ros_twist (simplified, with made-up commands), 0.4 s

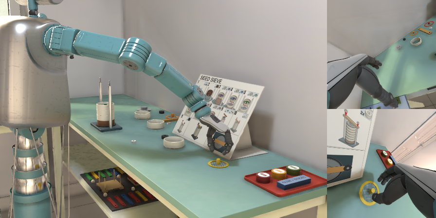R 427 -690 819, 0 0 -100, 25 -97 0, 37, tips 15 21 124, 24 73 125, 7 73 125. L 410 400 1099, 0 0 -100, -100 0 0, 96, tips 15 12 123, 24 -106 124, 7 -106 125. Base. Camera -676 -1533 1273, 68 70 -21, 72 -69 0

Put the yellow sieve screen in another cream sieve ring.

right_twist: {linear: {x: 0.000, y: 0.000, z: -0.034}, angular: {x: 0.00, y: 0.00, z: 0.00}}
right_gripper: {position: 0.026}
right_thumb: {thumb_x: 0.000, thumb_y: 0.021, thumb_z: 0.000}
right_index: {index_x: 0.000, index_y: -0.023, index_z: 0.000}
right_middle: {middle_x: 0.000, middle_y: -0.022, middle_z: 0.000}
left_twist: {linear: {x: 0.000, y: 0.000, z: 0.000}, angular: {x: 0.00, y: 0.00, z: 0.00}}
left_gripper: {position: 0.096}
left_thumb: {thumb_x: 0.000, thumb_y: 0.000, thumb_z: 0.000}
left_index: {index_x: 0.000, index_y: 0.000, index_z: 0.000}
left_middle: {middle_x: 0.000, middle_y: 0.000, middle_z: 0.000}
cmd_vel: {linear: {x: 0.000, y: 0.000}, angular: {z: 0.000}}
